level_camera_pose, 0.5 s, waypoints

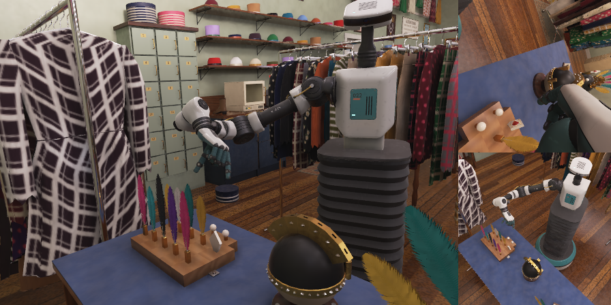R -66 271 970, -26 91 -34, 88 8 -47, 72, tips 15 -12 123, 15 105 124, 6 43 75, -10 40 66, -21 39 60. Base. Camera 506, -1 21 98, 100 5 0
R483568492474591466588508453072t500500500i500500500m500500500r500500500l500500500 B500500500

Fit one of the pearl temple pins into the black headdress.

R486573492482594471584500446072i500500501m500501500
